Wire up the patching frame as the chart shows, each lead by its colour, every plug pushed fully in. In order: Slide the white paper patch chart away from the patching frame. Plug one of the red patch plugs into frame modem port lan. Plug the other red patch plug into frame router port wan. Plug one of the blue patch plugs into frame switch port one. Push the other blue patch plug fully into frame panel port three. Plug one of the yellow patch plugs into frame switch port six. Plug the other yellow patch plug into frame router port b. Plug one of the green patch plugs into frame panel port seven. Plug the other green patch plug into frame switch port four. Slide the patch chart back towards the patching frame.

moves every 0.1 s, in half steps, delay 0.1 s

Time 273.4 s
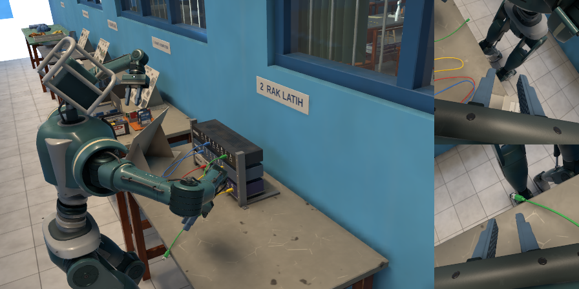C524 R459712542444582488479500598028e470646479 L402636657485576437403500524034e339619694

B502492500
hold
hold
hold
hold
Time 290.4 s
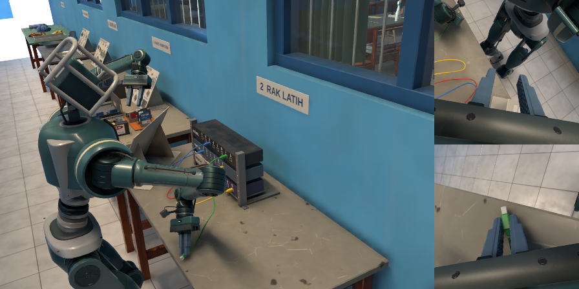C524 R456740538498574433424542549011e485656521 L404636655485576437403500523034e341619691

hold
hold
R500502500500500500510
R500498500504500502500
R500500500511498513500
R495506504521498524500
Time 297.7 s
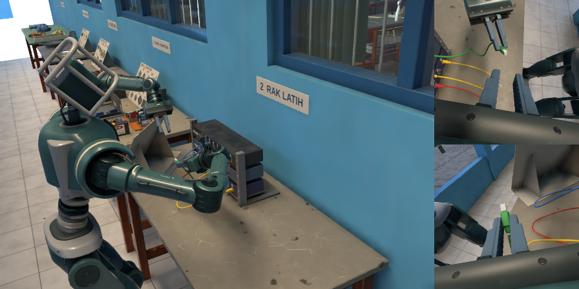C524 R452682608426534559562500578011e483658502 L440660628530570435409500458022e352619691

R503460533512540511500e487522473 L541536465496470495500e526484493
R499476520508526506500e491512482 L523522478497480496500
R497488510505512503500e497502492 L509510491498490499500
hold
L502500501
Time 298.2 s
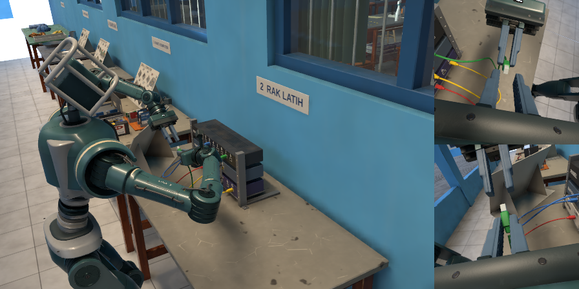C524 R453675614442523578580500559011e480662496 L447666621544567440419500441022e359615690

R500500500500500500500
hold
L501502498
L505510491
L511518483500500500495
L514522482
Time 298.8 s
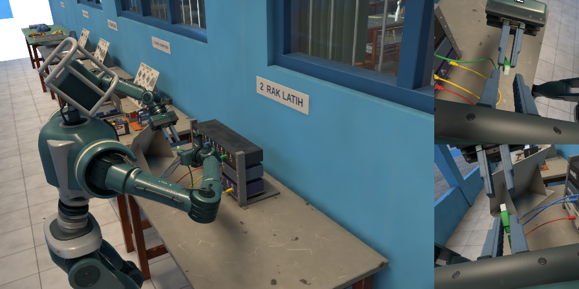C524 R453675614442522578580500559011e480662496 L448667621544567440419500441022e360616690

L513518484500500500494
L508512488
L505506496
L501502498
hold
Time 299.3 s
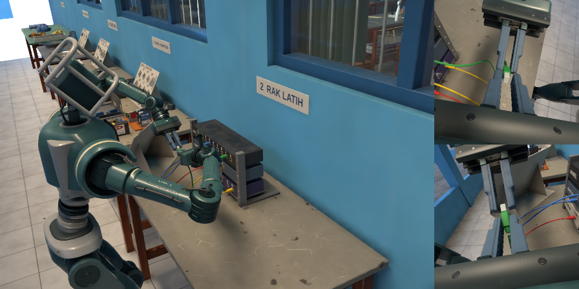C524 R453675614442522578580500559011e480662496 L451671617544567440419500441015e365616689

L500500500
L500500500500500500492
hold
L500500500
L500500500500500500497
hold
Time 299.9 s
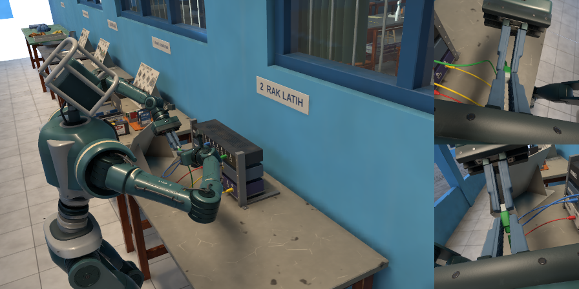C524 R453675614442522578580500560011e480662496 L451671617544567440420500441007e365616689

hold
R500500500500500500514
hold
hold
hold
hold
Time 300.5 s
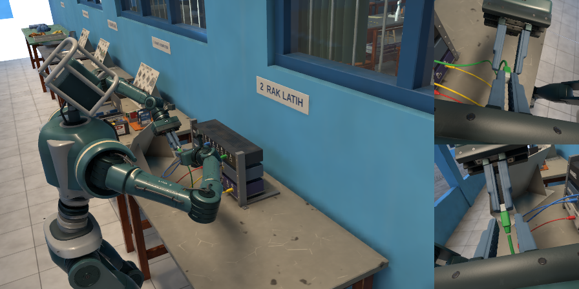C524 R453675614442522578580500559025e480662496 L451671617544567440419500441007e365616688

hold
L500500500492486512500
R499498502 L500500500480470526500
L500500500469452542500e502490496
L500500500460438556500e500498500
L500500500454430562500e500498500
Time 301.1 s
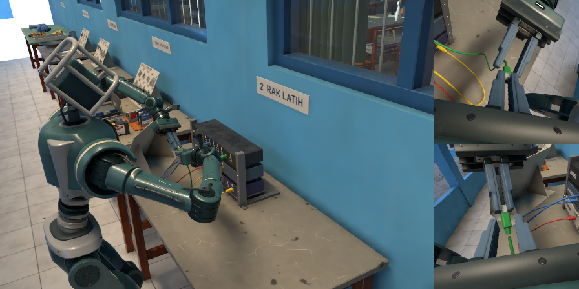C524 R453674614442522578580500559025e480662496 L451671617544567440441472425007e365614688

L500500500452426565500e500498500
L500500500453428564500e500500500
L500500500455432560500e500502500
L500500500463444550500e500502500
L500498500471456539500e499506502
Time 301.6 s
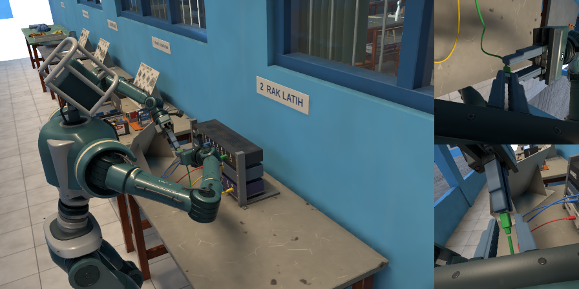C524 R453674615442522578580500559025e480662496 L451671617544567440520428434007e365614688

L500500500484474521500
L500500500495492506500
hold
L500500500500500500500
hold
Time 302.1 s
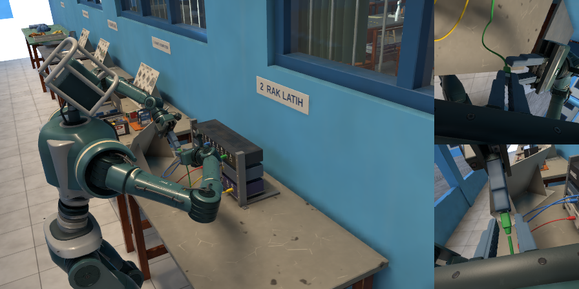C524 R453674614442522578580500559025e480662496 L451671617544567440540426446007e365614688

hold
R498500499500500500475
hold
hold
hold
hold
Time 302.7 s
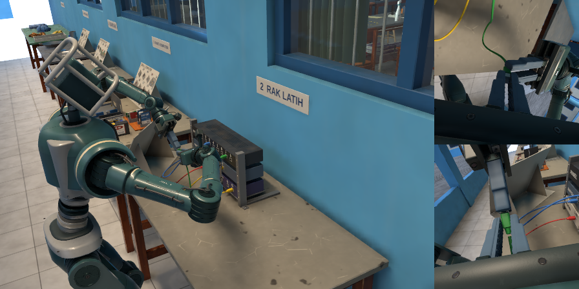C524 R453674614442522578580500559013e480662496 L451671617544567440540426446007e365614688

hold
hold
hold
L500500500500500500515
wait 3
L498498504
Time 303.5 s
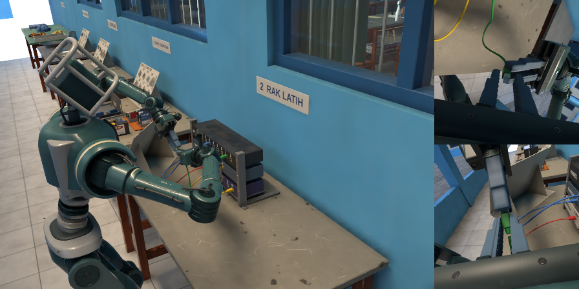C524 R453674614442522578580500559012e480662496 L451671617544567440540426446022e365614688

L494492508
L487484516500504500503
L480476526503512499500
R499502502495500497500 L473474535506522497503
R500506504485500490500 L468478540509534496500
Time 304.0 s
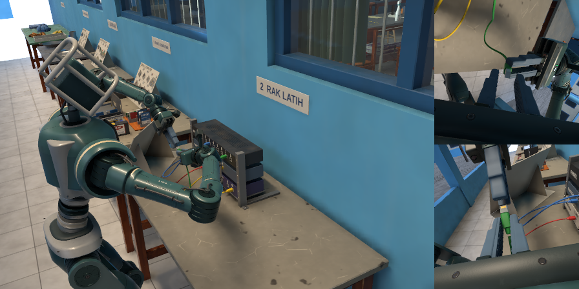C524 R453674614442522578580500559012e480662496 L448668620542567439537426444025e361616689

R501508507473500482500 L465484541510544494500
R503512508464504474500 L464488544509546491500
R503514506459510470500 L464494544509546491503
R505514503458518472500e511398535 L463498546507546490500e494512503
R510516516459526474500 L465500545506546488500
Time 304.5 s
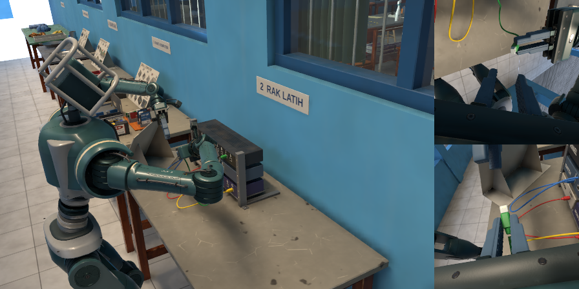C524 R453677616451551571582500557012e484647502 L439664632523571433508430429030e355623692

R514520539461536480500 L464502547506546488500
R515524557467544485500 L463502549505548487503
R518526566475550492500 L464500547503548486500
R520526566484554496500 L465500545502548488500
R520526565489556499500 L464500547502546488500e504502500
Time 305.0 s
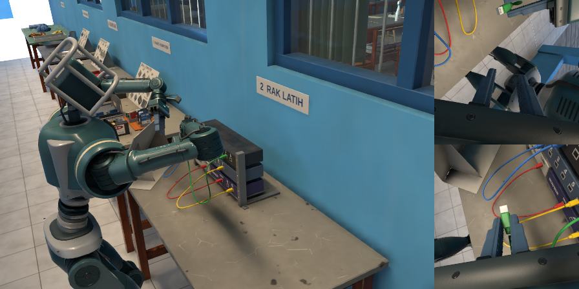C524 R457682627484578561597500526012e484624522 L429664644502572431469435431033e354627693

R521530560496556500500 L466500548498546486503e502504501
R519536559497556501500 L463500549497548485500e502504501
R516542556499556502500 L463502549496548487500
R516548551500556500500 L465500550495548488500
R515552546500556500500 L466498548492548489503
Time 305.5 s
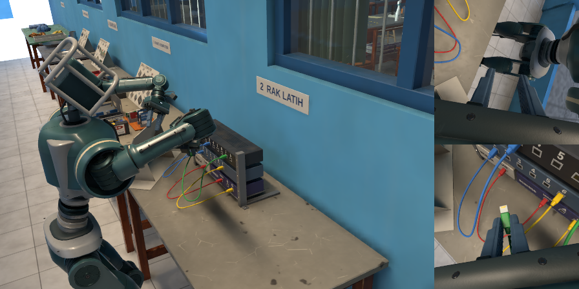C524 R462691643515581557597500475012e478620546 L419664657482572433435441453036e354628694

R512556542500556500500e467538580 L464500547490548488500
R514556539499554502500e463540575 L464504544489548490500e508494497
R522550536499552502500e462544568 L464510542488546492500e509464491
R530546534500552500500e461546563 L465514538488546492500e515440485
R538534531500552500500e458544555 L466520532488546492500e520440483
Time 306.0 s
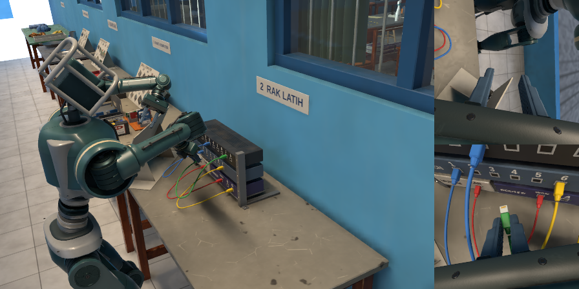C524 R467705655540581543573500432012e469630567 L410665670461569440417446492039e357627693

R536524526500548500500e460538547 L469522525488542494500e519458485
R527512517499534502500 L479520514490530497500e516476490
R519504507500518500500 L488514505494520499500e510488494
R512500504
R507502504500502500500
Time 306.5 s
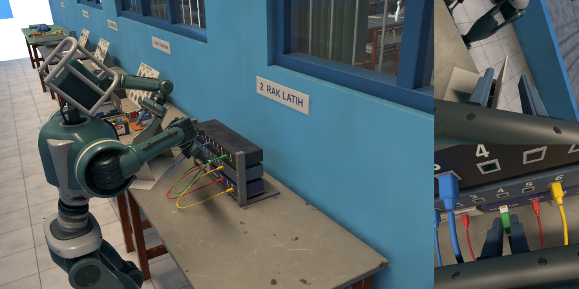C524 R476709660553581527545500411012e461638577 L403670675446566448417450523039e361617690

L499500502
R500500500 L499500502
hold
hold
hold
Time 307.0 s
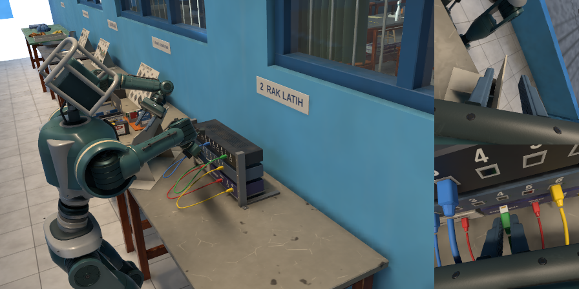C524 R476710661553581526545500411012e461638578 L403670675445566449417450524039e361617690

hold
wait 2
R502500501
R504500502
R504500502501498498500
R504498505
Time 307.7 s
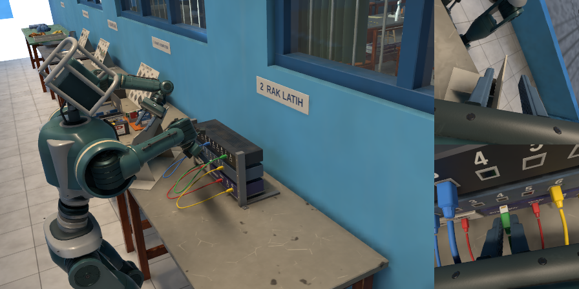C524 R477710661553581526545500411012e461639578 L403670675445566449417450524039e361617690

R507500504
R507502504
R507504504
R510504503
R510502503
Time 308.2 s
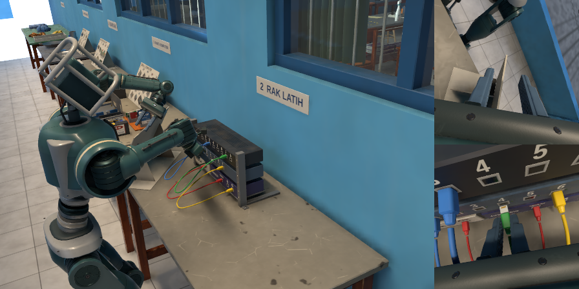C524 R479710662553580527546500411012e461639578 L403670675445566449417450524039e361617690

R511500506
R511500506
R514500507
R518500509
R523500512
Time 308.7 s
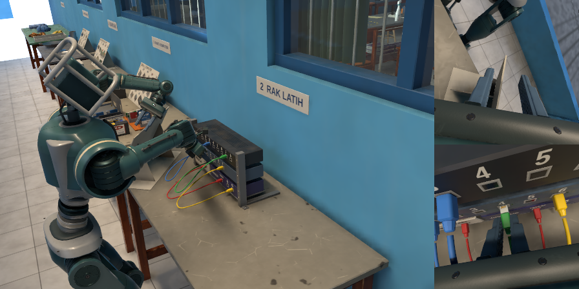C524 R480710662553581526545499411012e460640578 L403670675445566449417450524039e361617690

R527500514504500497500
R532500517
R503504504500500500500
R504502502502500496500
hold
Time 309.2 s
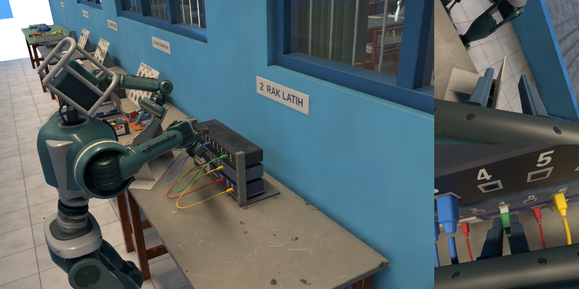C524 R480710662552582525545499411012e460641578 L403670675445566449417450524039e361617690

hold
hold
hold
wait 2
R504498502503498499500
R507496504
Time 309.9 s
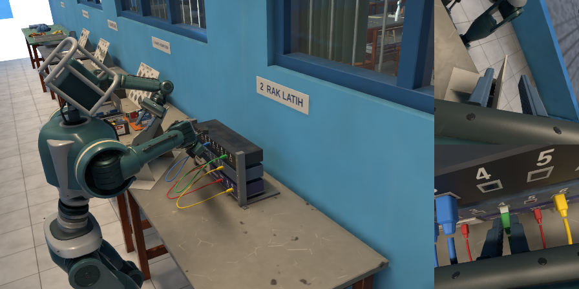C524 R480710662553581526545499411012e460641578 L403670675445566449417450524039e361617690

R511496506
R512496506
R516496508502500496500
R518496509
R520496510
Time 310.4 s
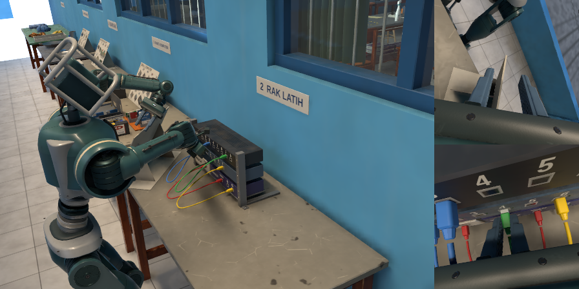C524 R481710663552581526545500411012e460641578 L403670675445566449417450524039e361617690

R523496512
R527496514
R525496513
R528496515
hold
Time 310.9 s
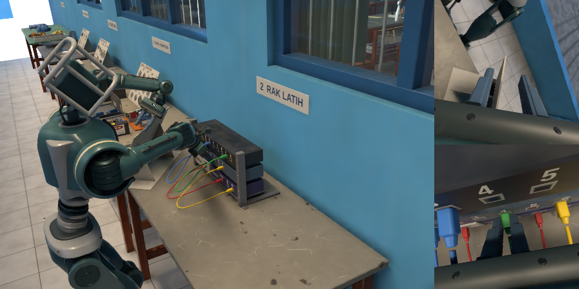C524 R482710663551582526545499411012e460642579 L403669675445566449417450524039e361617690

R503504504500500500500
hold
hold
hold
hold
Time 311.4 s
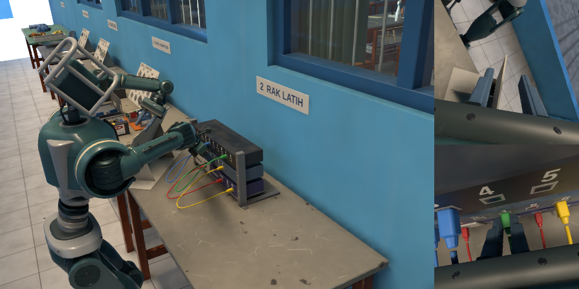C524 R482710663551582525545499411012e460643579 L403670675445566449417450524039e361617690

hold
R502502501500500500500
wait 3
R500500500
hold
hold
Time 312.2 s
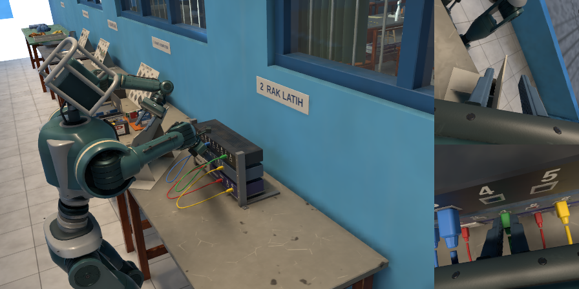C524 R482710663551582525545499411012e460642578 L403670675445566449417450524039e361617690

hold
hold
R500500500500500500511
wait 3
R498498499
R493492496
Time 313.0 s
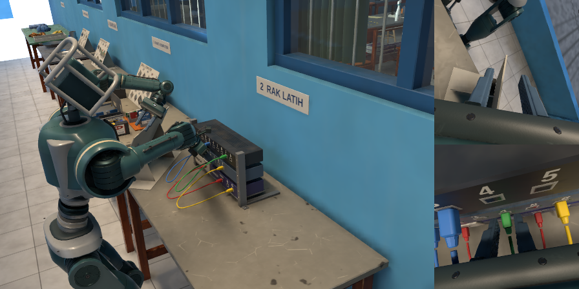C524 R482710663551582525545499411023e460642578 L403670675445566449417450524039e361617690

R484484492500498500500
R478478486500496500500
R477464475500492500500
R479446453499488502500
R489432434499484502500e549430431
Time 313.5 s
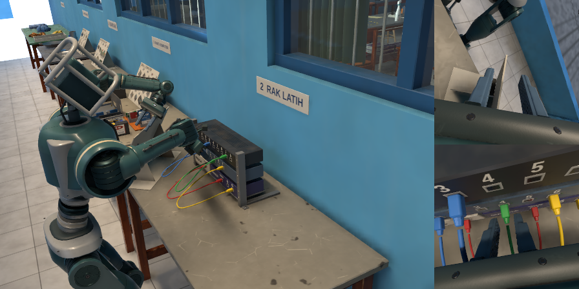C524 R478705660550582527548499412023e463637575 L403670675445566449417450524039e361617690

R505430417499482502500
R516436409499482502500 L497504501500500500503
R520444405499482502500 L490516502
R518454401499484502500 L485528503
R516462396499484502500e532468382 L479538505e480526512
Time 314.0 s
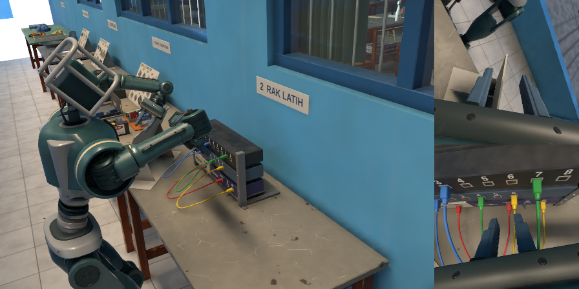C524 R479688639545583534561500421023e477622552 L402671675445566449417450524042e360618690

R517468394499482502500e523474377 L477542506
R520474393497482501500e515484372 L477542506
R521478394497482501500e506496370 L481534506500500500486
R521480403499484502500e498504377 L487522504
R518484422499486502500e493508397 L492514503500500500474
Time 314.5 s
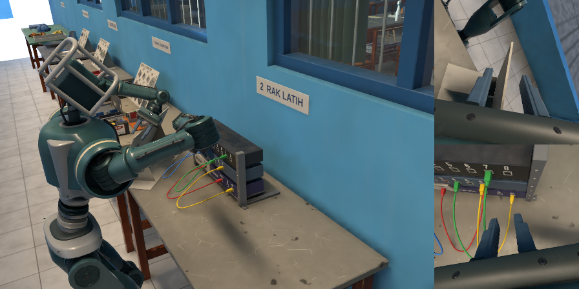C524 R483680611538583540573500432023e482617518 L397681677445566448417450524040e356624693

R512490446499490502500e490508427
R507494470497494501500
R504498488
R502500496
R500502500500500500500
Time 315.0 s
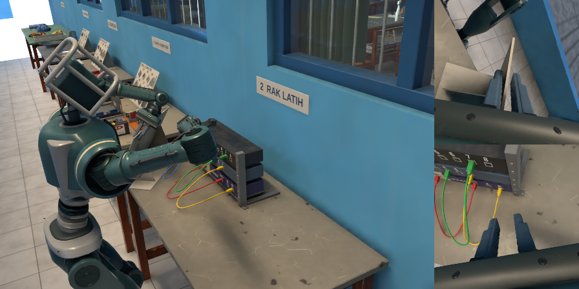C524 R485677598534584543578500438023e480618502 L396683677445566448417450524014e355625693

L500500500500500500486
R500500500
hold
hold
hold
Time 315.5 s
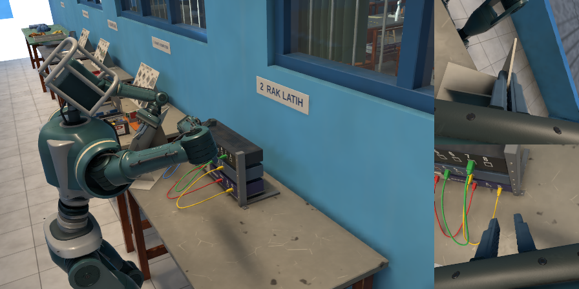C524 R485677598534584543578500438023e480618501 L396683677446566448417450524003e355625693

hold
L506500489500498500500
L514500478500492500500
L527500460500486500500
L541500442500480500500e512512502
L556498428500478500500e525508499
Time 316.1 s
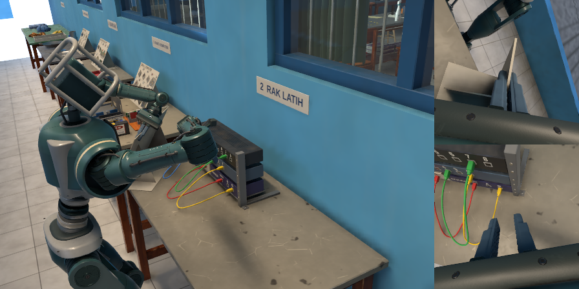C524 R485677598534584543578500438023e480618501 L399683673449566445415450519003e356625693

L568498421500478500500e538508497
L581498423500478500500e550512495
L588498431500478500500e559508490
L596498442500478500500e568512486
L603498454500478500500e572520483
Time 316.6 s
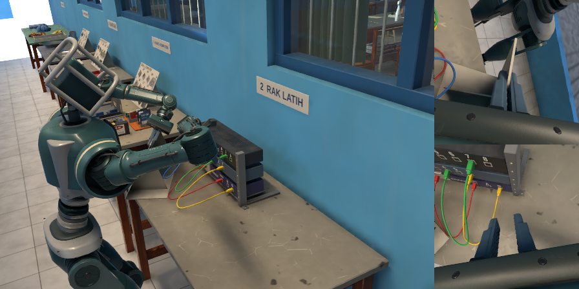C524 R485677598534584543578500438023e480618501 L417683653461566436413450502003e366627692

L603500470500478500500e566522480
L593500485501478498500e557526482
L579500496501478498500e544524485
L564500502501480498500e529518488
L544498502500486500500e518514491
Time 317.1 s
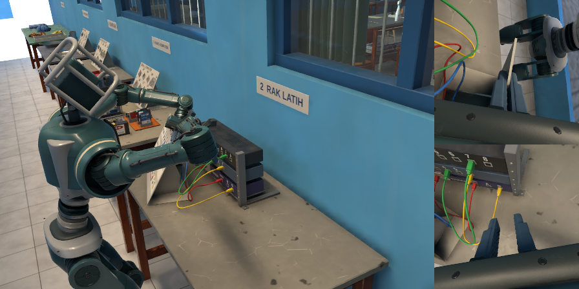C524 R485677598534584543578500438023e480618501 L443683646474566429415450484003e383633687

L526498502500490500500e511516497
L511500501
L504500502
hold
hold
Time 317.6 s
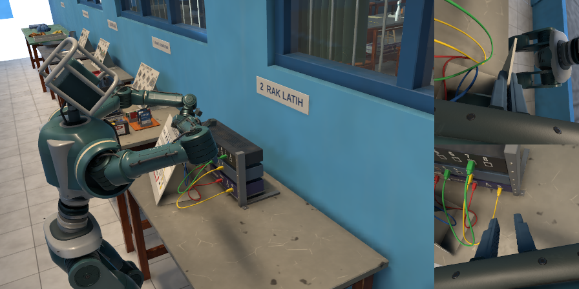C524 R485677598534584543578500438023e480618501 L449683646480566427416450477003e386636686

L499498502500500500531
hold
hold
hold
hold
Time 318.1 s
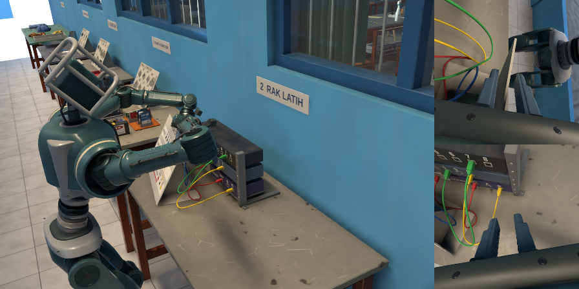C524 R485677598534584543578500438023e480618501 L449683646480566427416450477030e386636686

hold
hold
L506490501
L514476503
L526456507
L529446509
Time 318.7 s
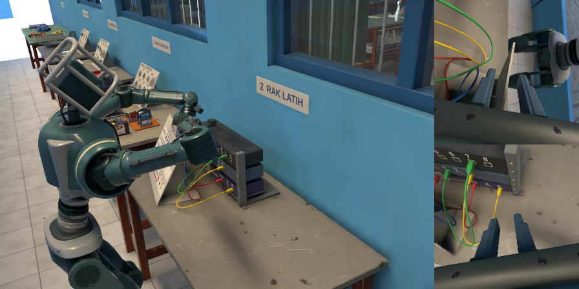C524 R485677598534584543578500438023e480618501 L451679647480566427416450477034e387636685

L521446511
L506456514
L483466520e486478506
L461474527
L439472538
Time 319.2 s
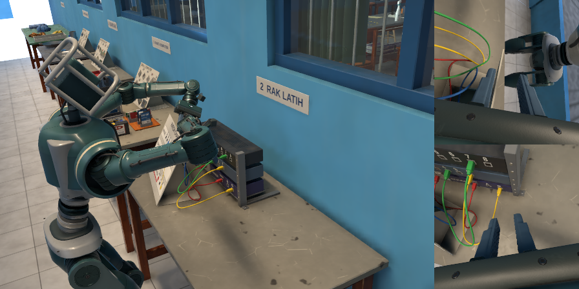C524 R486677598534584543578500438023e480618501 L452667651480566428416450477034e389631683

L427468545
L430466545
L438470538e445486519
L464482522
hold
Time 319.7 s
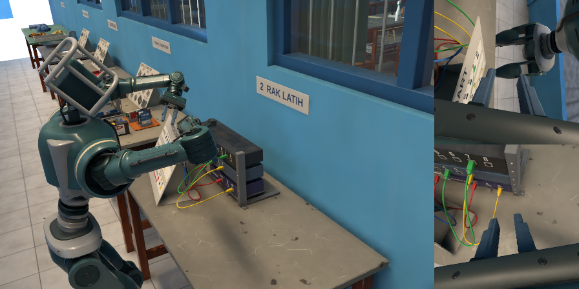C524 R485677598534584543578500438023e480618501 L435659662481566427416450477034e373628690

hold
hold
hold
hold
hold
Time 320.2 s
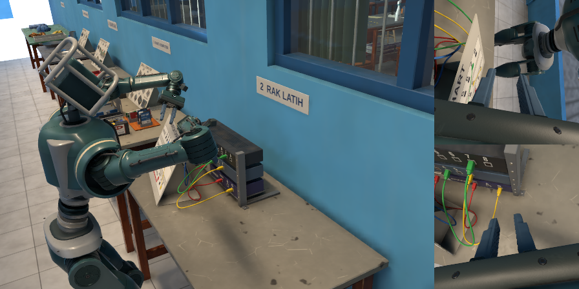C524 R485677598534584543578500438023e480618501 L435659662480566427416450477034e372627690

hold
hold
hold
hold
hold
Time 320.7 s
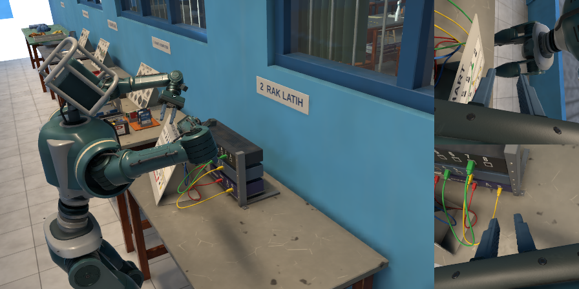C524 R485677598534584543578500438023e480618501 L435659662480566427416450478034e372627690

done
